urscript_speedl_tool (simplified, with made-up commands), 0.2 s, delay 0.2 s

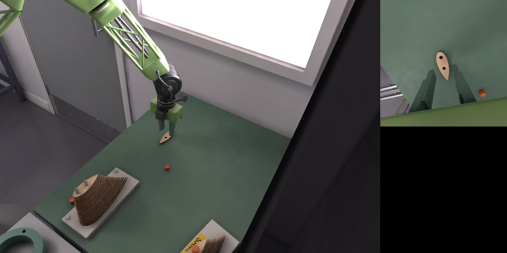R -54 792 777, 0 100 0, 83 0 -55, 36. Camera 827, 3 70 71, 100 -4 0

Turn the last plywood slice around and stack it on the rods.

speedl(in_tool([0.005, 0.001, 0.001, 0.00, 0.00, 0.00]), a=5)
rq_move(166)
